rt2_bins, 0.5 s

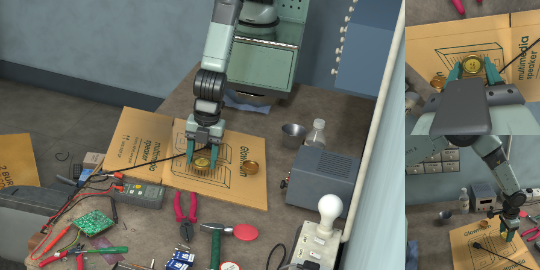R 539 -63 50, 0 0 -100, 0 -100 0, 53. Camera 2034 167 1006, -85 -13 -50, -21 97 10

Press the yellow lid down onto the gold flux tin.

0 100 201 142 128 128 128 136
